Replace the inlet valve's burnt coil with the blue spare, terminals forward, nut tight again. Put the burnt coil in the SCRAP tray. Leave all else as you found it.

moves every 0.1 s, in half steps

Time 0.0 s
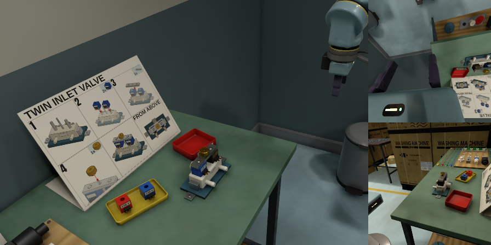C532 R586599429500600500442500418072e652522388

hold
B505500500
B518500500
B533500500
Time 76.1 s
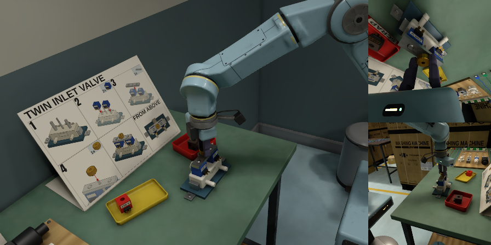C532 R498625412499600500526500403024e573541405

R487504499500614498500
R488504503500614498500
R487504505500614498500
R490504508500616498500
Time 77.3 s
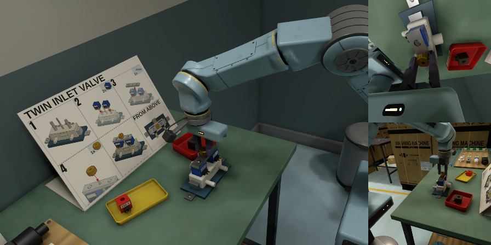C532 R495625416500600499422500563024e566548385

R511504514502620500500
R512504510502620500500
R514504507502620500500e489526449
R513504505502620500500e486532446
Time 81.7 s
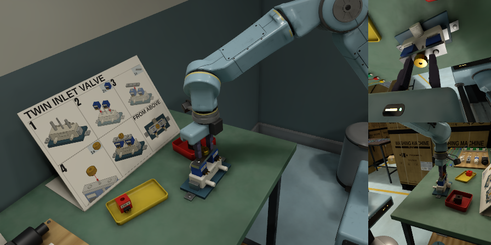C532 R500625418500600500565500576034e575542422

R491500504500424502500
R491500498500456500482
R495500495500482500500
R497500497500494500500
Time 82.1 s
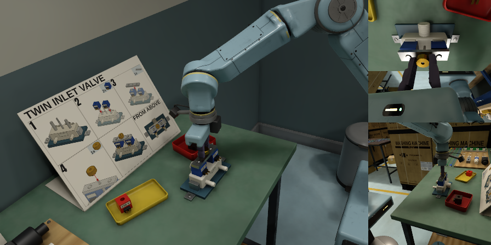C532 R498625418500600500539500592025e574544424

hold
hold
hold
hold
hold
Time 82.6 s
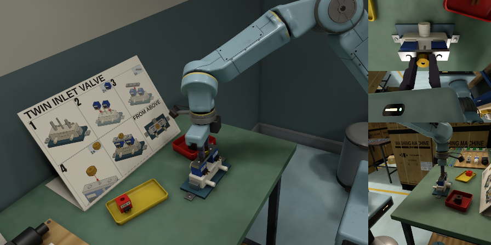C532 R498625418500600500539500592024e573544424

R504500499500526498500
R506500499500554498500
R507500496500578500500
R509500494500598500500
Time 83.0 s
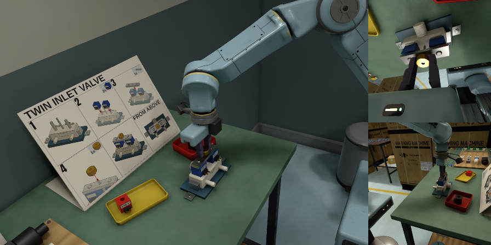C532 R499625417500600500569500573024e574542422

R508500490500606498500
R506500490500608498500
R504500489500608498500
R502500489502608498500
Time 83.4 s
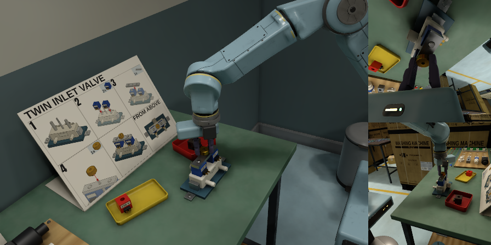C532 R500625415500600499600500501024e574541416

R497500488502610498500
R496500491500608498500
R494500491500608498500
R492502493500608498500
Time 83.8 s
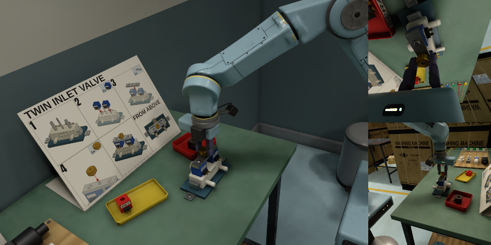C532 R500625412500600500570500428024e574541409

R490502494500608498500
R489502496500610498500
R487502499500612498500
R488502503500614498500e486510464
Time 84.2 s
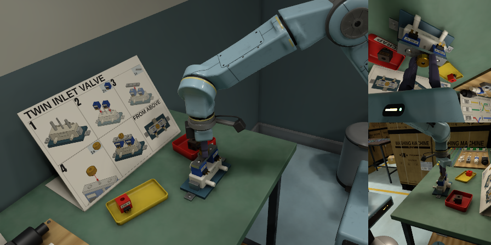C532 R497625411500600500494500400024e571542403

R487502505500612500500
R490502508500616500500
R490502510500618500500
R493502514500618500500
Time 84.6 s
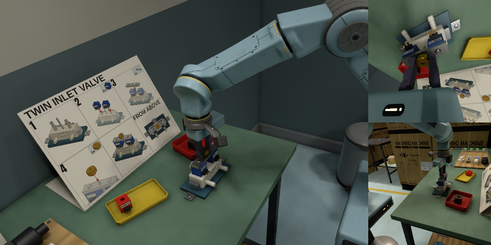C532 R495625412500600500420500440024e569544396

R495502515500618500500
R498502517500618498500
R500502516500618498500
R503502516502618500500
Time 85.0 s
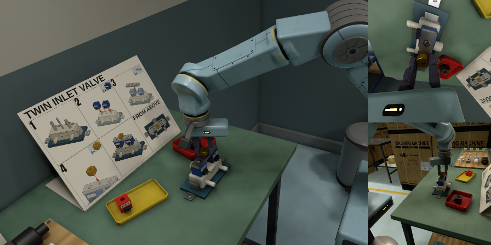C532 R494625415500600499403500524024e566547390

R505502515502618500500
R509502514502620500500
R511502514500620500500e490518455
R513502511500620500500
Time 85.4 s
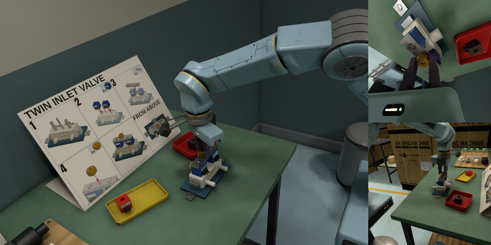C532 R496625417500600499458501591024e565550381

R514502507502618500500
R513502505502620498500
R513502503502616498500
R511502502502598500500
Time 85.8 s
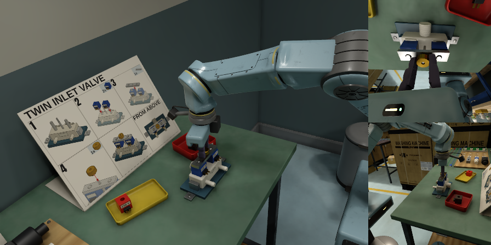C532 R498625417500600499543501590024e563555371

R509500502502574500510
R505500503502542500500
R502502502
hold
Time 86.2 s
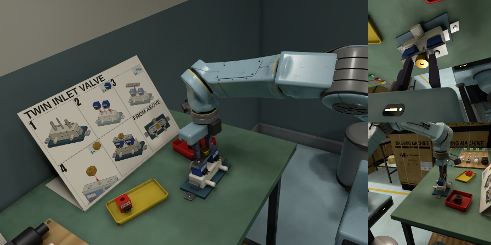C532 R500625417500600500572500569034e562558366

hold
R503500503500494500500
R504500507500486500500
R500500508500458500500
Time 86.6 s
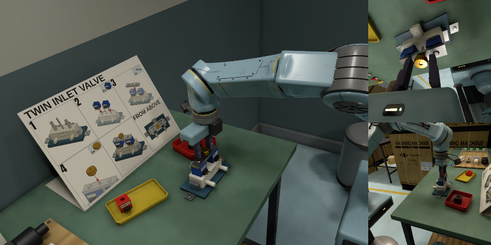C532 R500625418500600500569500573034e562558367

R492502508500424500500
R487500505500400500500
R484500503500388500500
R481498498498382500500
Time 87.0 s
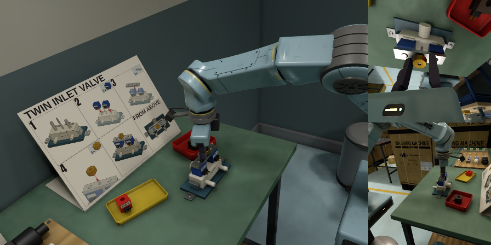C532 R498626419500600500506500600034e564552376

R483500496498380500500
R484500493500382500500
R487500489500382500500
R489498486500382500500
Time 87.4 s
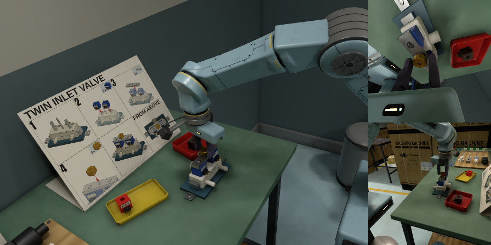C532 R494626418500600500426500567034e565548386

R493500485500380500500
R496500482500380500500
R498500482500380500500
R504500483500380500500
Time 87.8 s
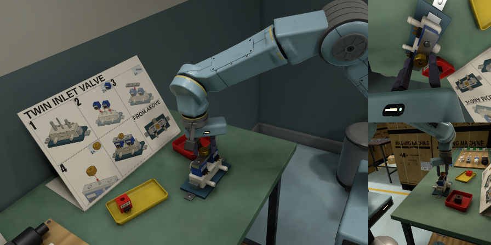C532 R493625414500600500401500484034e566546393

R509500484500382500500
R511500485500382500500e513490522
R514500489500382500500e513490522
R515500493500382500500e514488526
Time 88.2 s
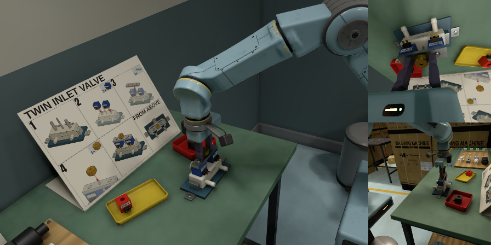C532 R495626411500600500451500413034e569543399

R516498497500384500500
R516500498500386500500
R517500502500386500500
R516500507500388500500
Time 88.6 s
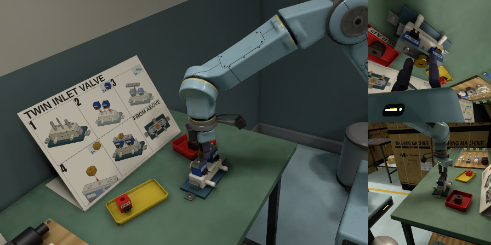C532 R499626411501600500534500406034e572541405

R512500508498390500500
R510500510498392500500
R509500514500392502500
R505500515500392502500
